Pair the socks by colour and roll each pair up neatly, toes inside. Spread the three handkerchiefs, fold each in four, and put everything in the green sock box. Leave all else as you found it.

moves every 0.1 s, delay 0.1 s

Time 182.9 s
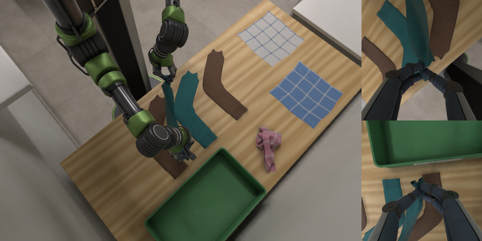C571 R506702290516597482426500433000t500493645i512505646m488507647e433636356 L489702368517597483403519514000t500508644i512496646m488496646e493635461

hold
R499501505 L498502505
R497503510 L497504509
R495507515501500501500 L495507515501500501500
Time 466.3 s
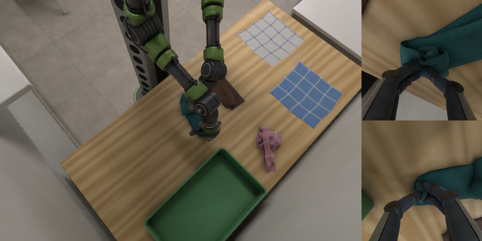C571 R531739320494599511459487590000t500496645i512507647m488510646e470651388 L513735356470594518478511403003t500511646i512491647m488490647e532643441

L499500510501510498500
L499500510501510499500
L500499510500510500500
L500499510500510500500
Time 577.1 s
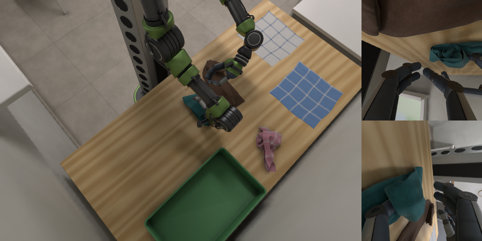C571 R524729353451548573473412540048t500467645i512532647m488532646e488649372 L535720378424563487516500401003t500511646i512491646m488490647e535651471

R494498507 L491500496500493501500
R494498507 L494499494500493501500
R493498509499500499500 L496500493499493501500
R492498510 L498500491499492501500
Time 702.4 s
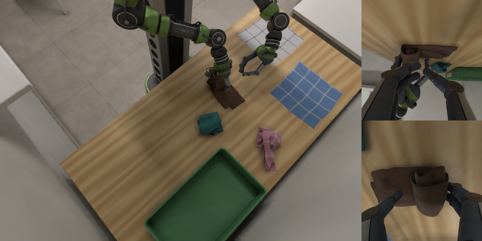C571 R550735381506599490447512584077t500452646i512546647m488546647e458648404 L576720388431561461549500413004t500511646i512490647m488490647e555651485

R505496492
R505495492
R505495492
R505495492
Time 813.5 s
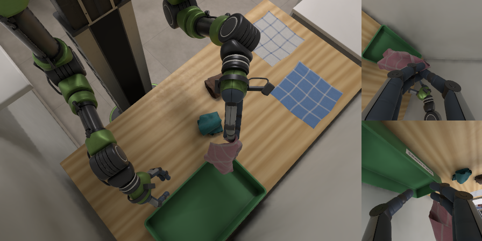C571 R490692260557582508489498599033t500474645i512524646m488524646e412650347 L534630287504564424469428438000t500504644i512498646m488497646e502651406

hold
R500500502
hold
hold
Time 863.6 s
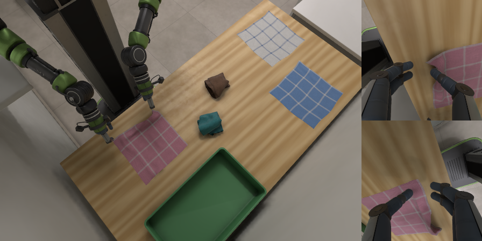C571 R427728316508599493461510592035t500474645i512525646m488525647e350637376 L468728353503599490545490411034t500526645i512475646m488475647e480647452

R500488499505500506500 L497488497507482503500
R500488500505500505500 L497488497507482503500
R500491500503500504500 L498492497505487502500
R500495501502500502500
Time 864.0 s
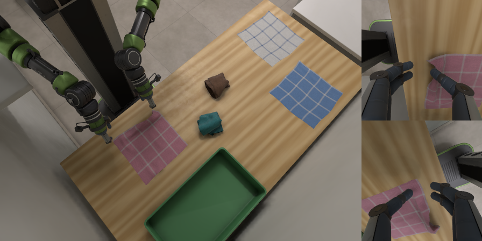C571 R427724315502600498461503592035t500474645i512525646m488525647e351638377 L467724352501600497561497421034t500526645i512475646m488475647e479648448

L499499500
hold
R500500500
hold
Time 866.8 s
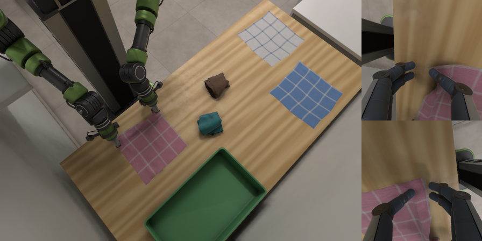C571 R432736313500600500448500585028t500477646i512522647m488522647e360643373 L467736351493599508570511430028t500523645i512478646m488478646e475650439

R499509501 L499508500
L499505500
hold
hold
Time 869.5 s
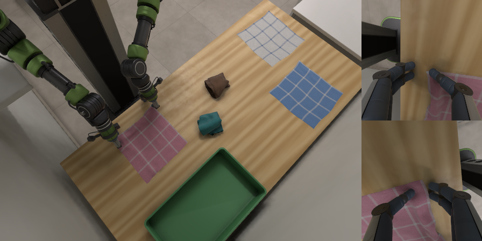C571 R432739313500600500448500585027t500477645i512522646m488522647e361643372 L467739358493599507570510430028t500523645i512478646m488478646e476649444

L499493498499499499500
L499493496
L499494494499499498500
L499497492498499498500
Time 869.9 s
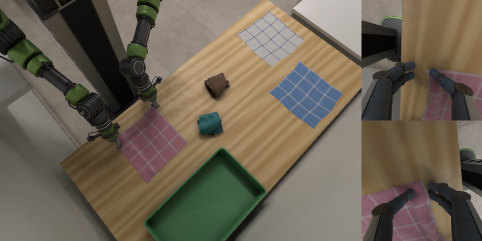C571 R432739313500600500448500585027t500477646i512522646m488522647e361643372 L467736357494600506571509430028t500524645i512478646m488478646e477649444

Rt500497500 L499499490498499497500
L499500488498499497500
L499500489498499497500
Rt500498501 L499501491497499498500
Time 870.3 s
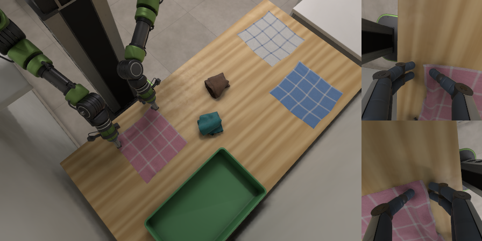C571 R432739313500600500448500585028t500477645i512522646m488522647e361643372 L466736353497600504572505431028t500524645i512478646m488478646e476649442

L499504493497500498500
L499507495498500498500
L499508497498500498500
L500507498
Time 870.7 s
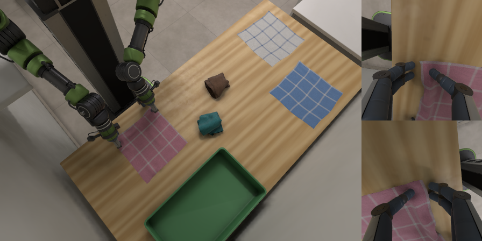C571 R432739313500600500448500585028t500477645i512522646m488522647e361643372 L466738351499600501573502431028t500524645i512478646m488478646e476650439

L500504499499500499500
hold
hold
hold
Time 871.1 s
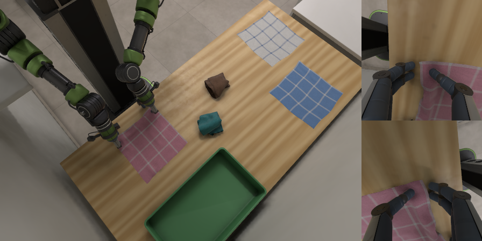C571 R432739313500600500448500585028t500477645i512522646m488522647e361643372 L466739350500600500573500431028t500524645i512478646m488478646e476650438

L500501501
L500502500
R500502501 L500503500
R500503501 L500504500t500499501
Rt500499501
hold
L500504501
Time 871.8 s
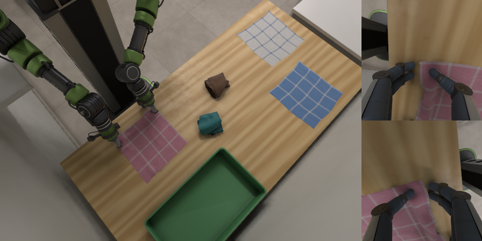C571 R432739313501600499448501585028t500477646i512522646m488522647e361643372 L466739350501600500573499431028t500523645i512478646m488478646e476650438

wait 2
R500503500t500505500i500495500m500495500 L501504501t500496500i500504500m500504500
R500502499 L502503500
R501502498t500506500i500495500m500495500 L503503499t500496500i500505500m500504500
R501502498t500505500i500495500m500495500 L503502498t500496500i500504500m500504500
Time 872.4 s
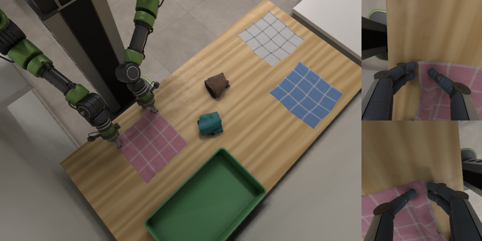C571 R432739313501600499448501585019t500481645i512517647m488517647e361643372 L467739350501600500573499431021t500519645i512482646m488481646e476650438

R501503497t500505500i500495500m500495500 L503502498t500496500i500504500m500504500
R501503498t500505500i500495500m500495500 L503502498i500504500m500504500
R501502498t500505500i500495500m500495500 L503502498t500497501i500504500m500504500
R501502498t500504500i500495500m500495500 L503502498t500497501i500504500m500504500
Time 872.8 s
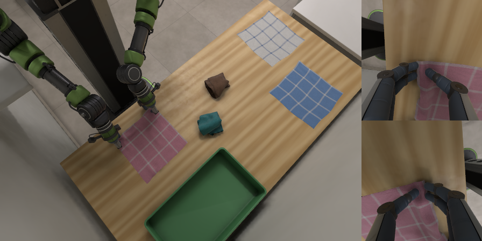C571 R433739311501600500448501585009t500487645i512513647m488513647e362644372 L467739349500600500573500431013t500515645i512485646m488485646e476650438

R501503497t500504500i500495500m500495500 L503502498t500497501i500504500m500504500
R502503497t500504501i500495500m500495500 L503503498t500497500i500504500m500504500
R502503497t500504501i500495500m500495500 L503503498t500496500i500504500m500504500
R502503497t500504501i500495500m500495500 L503503498t500497501i500504500m500504500
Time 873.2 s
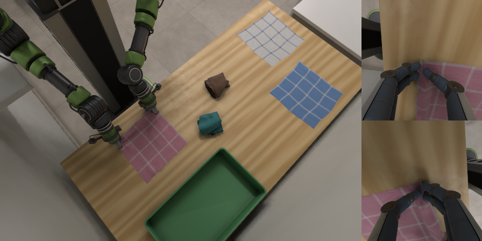C571 R434739310500600500448500585000t500493645i512507647m488507647e363644372 L468739348500600500573500431003t500510645i512490646m488489646e475650437

R501503497t500504501i500494500m500494500 L503502498t500497501i500504500m500504500
R501503497t500501500i500493499m500493499 L503503499t500497501i500505500m500505500
Rt500506497i500493497m500493497 L502503499t500496501m500505500
R501503498t500517491i500485493m500485493 Lt500497500i500506499m500506499
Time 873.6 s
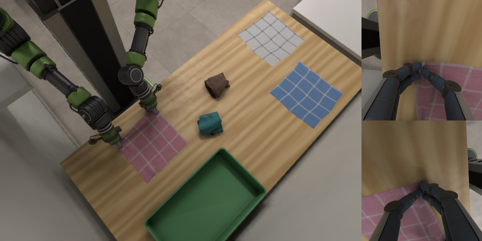C571 R434739310500600500448500585000t500494646i512506648m488506648e364644372 L469739348500600500573500431000t500507646i512491647m488491647e475650437

Rt500525485i500479489m500479489 Lt500500499i500503499m500505499
R500502499t500526484i500478488m500478488 Lt500489495i500511496m500510496
Lt500480489i500517492m500517492
Lt500473484i500523488m500522488
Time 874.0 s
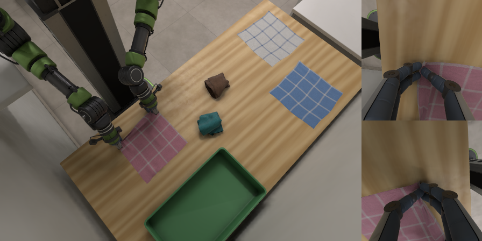C571 R434739310500600500448500585000t500496645i512505647m488505647e364645372 L469739347500600500573500431000t500507646i512492648m488492648e475650437

Lt500474484
Lt500476485i500521489m500522489
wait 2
L501501501t500479487i500517491m500519490
L501500501t500493494i500505496m500508495
L501498501501500500500t500511500i500490500m500493499
L501495501t500517501i500485500m500486500
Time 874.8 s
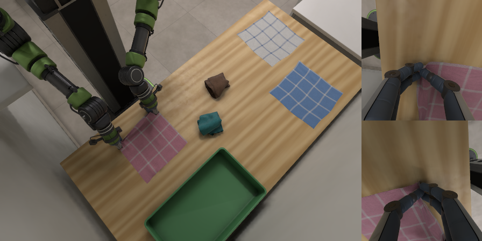C571 R434739309500600500448500585000t500496645i512505647m488505647e364645372 L469739347500600500573500431000t500505644i512494646m488492646e475650437

L501494500501500501500t500520502i500483501m500484501
L500494500501500501500t500511502i500490501m500490501
L500495500501500502500m500497500
L500496500502500502500
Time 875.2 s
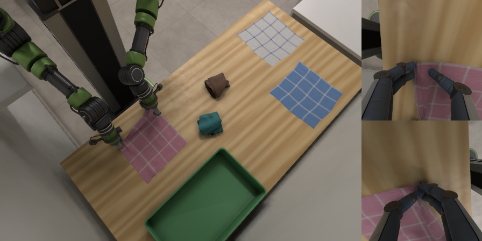C571 R434739309500600500448500585000t500496645i512505647m488504647e364645372 L470738347499600501573501431027t500523645i512479646m488478647e475650437

L500497499502500502500t500499500
L500498499502500502500
L500502500
L500505500
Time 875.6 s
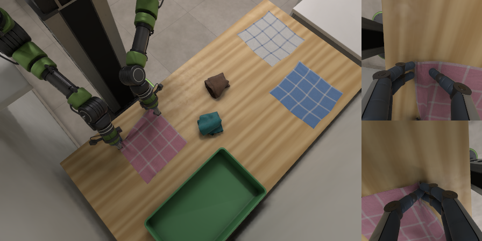C571 R434739309500600500448500585000t500496645i512505647m488504647e364645372 L469736347497600504572505431027t500523646i512478647m488478646e474650437

L500507500
L500506500
L500505501
L500504500
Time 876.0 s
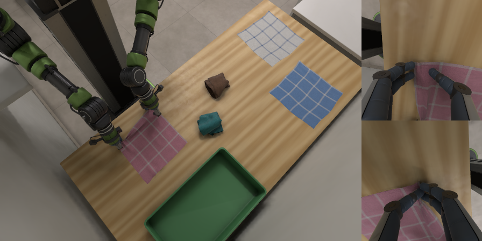C571 R434739309500600500448500585000t500496645i512505647m488504647e364645372 L469738347496600504572505431027t500523646i512478647m488478646e474650436

hold
hold
Lt500501500
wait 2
L499502501
hold
L499503501
hold
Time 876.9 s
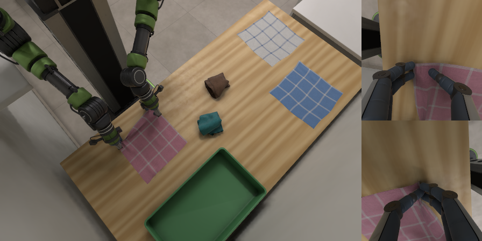C571 R434739309500600500448500585000t500496645i512505647m488504647e364645372 L470739347497600504573505431027t500522645i512478647m488478646e474650436

hold
Lt500501501
hold
Lt500502501
hold
hold
L500503501500500500500
L499503501499501499500
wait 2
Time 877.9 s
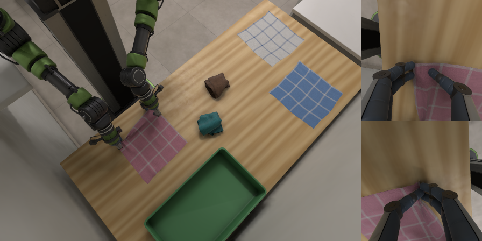C571 R434739309500600500448500585000t500496645i512505647m488504647e364645372 L470739347498600503572504431027t500522645i512478647m488478646e474650436

L500503500
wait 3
Lt500496501i500505500m500505500
L500503500500500501500
L501503499t500495500i500505500m500505500
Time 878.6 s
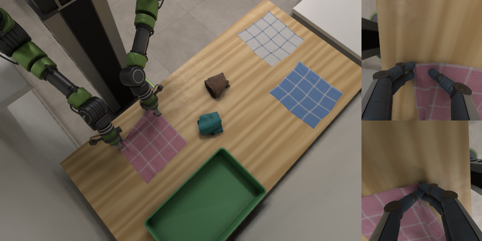C571 R434739309500600500448500585000t500496645i512505647m488504647e364645372 L470739347498600502572503431025t500521645i512479647m488479646e475650436

L501504499501500502500t500494500i500505500m500505500
L502503499t500494500i500505500m500505500
L502503499502500502500t500495500i500505500m500505500
L501504500502500502500t500495500i500505500m500505500
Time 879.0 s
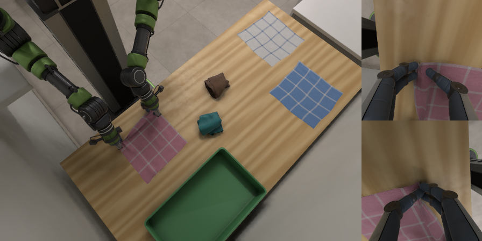C571 R434739309500600500448500585000t500496645i512505647m488504647e364645372 L470739346497600502572503431013t500516646i512485647m488485647e474650436

L501504500503500503500t500495500i500505500m500505500
L501504500503500503500t500495500i500506500m500505500
L502503500504500504500t500495500i500506500m500505500
L502504500504500504500t500495500i500506500m500505500
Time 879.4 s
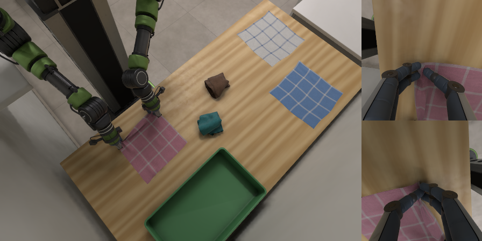C571 R434739309500600500448500585000t500496645i512505647m488504647e364645372 L471739345495600504572506431003t500511645i512491647m488491647e474650434

L502504500t500495500i500506499m500505500
Lt500495500i500506499m500506499
Lt500499500i500503499m500503499
L500503502t500490495i500510495m500510495
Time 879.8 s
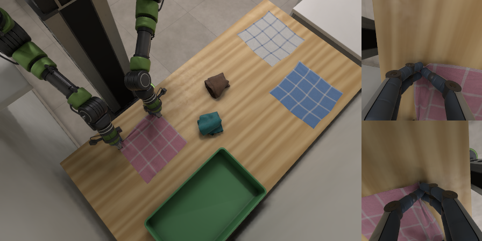C571 R434739309500600500448500585000t500496645i512505647m488504647e364645372 L472739345492599507572511431000t500507646i512495648m488494648e473651433

Lt500481489i500518491m500518491
Lt500475485i500522488m500522488
Lm500521489
Lt500478486
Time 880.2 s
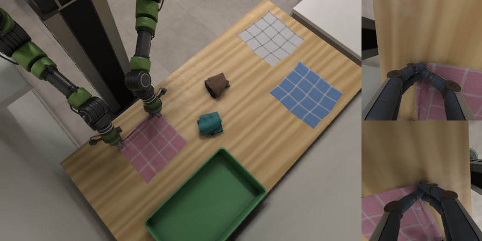C571 R434739309500600500448500585000t500496645i512505647m488504647e364645372 L472739345492599507572511431000t500505644i512498646m488496646e473651433

hold
Lt500478487
hold
Li500519490
L500501501500500499500t500487492i500510494m500511494
L500500501t500505499i500493499m500494499
L500498501499500498500t500518501i500484500m500483500
L499495501498500498500t500520502i500484500m500481500
L499494501498500497500i500483501m500485501
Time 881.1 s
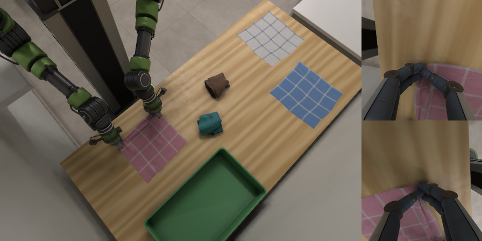C571 R434739309500600500448500585000t500496645i512505647m488504647e364645372 L472739345493600507572510431010t500515644i512489646m488487646e473651434

L499494501498500497500t500506501i500490501m500493501
L499496501498500497500i500495501
L499496501497500497500
L499498501497500497500
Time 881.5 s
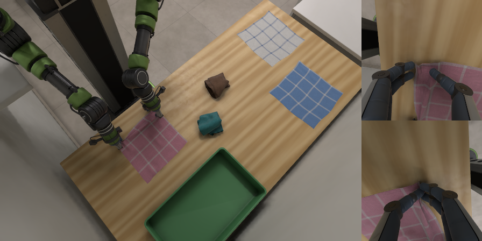C571 R434739309500600500448500585000t500496645i512505647m488504647e364645372 L471737345496600504572506431030t500525646i512477647m488477647e474650435

L499498501497500497500
hold
L499499501498500498500
L500500501498500498500
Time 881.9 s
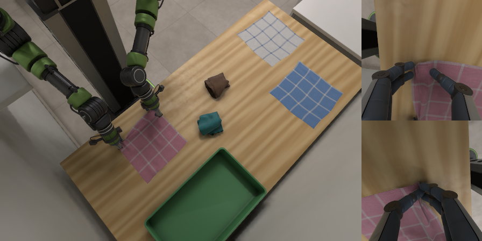C571 R434739309500600500448500585000t500496645i512505647m488504647e364645372 L471736346499600501572501431031t500525646i512477647m488476647e474650436

hold
L500500500
hold
hold
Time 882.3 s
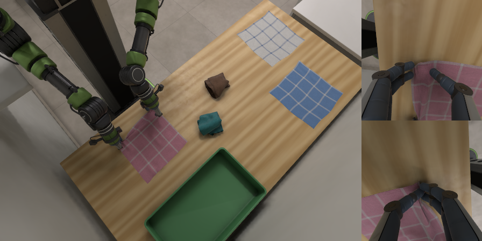C571 R434739309500600500448500585000t500496645i512505647m488504647e364645372 L471736346501600499572499431031t500525646i512477647m488476647e475650437

hold
L499501500
L499503500
L498504501
L498505501
L498505501
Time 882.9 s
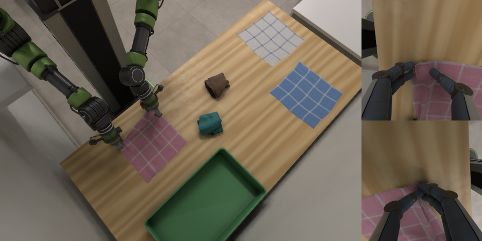C571 R434739309500600500448500585000t500496645i512505647m488504647e364645372 L471737346501600499572499431031t500525646i512477647m488476647e475650437

L498504500
L499503500
hold
hold
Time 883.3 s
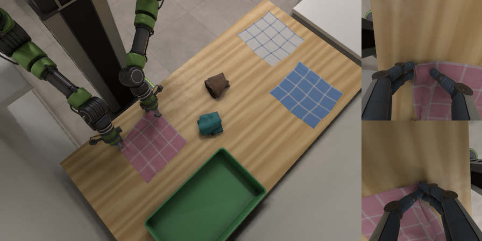C571 R434739309500600500448500585000t500496645i512505647m488504647e364645372 L470739346501600499572499431031t500525646i512477647m488476647e475650436

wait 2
L500501500
L500503500500499500500
L500504500
L499504500m500501500
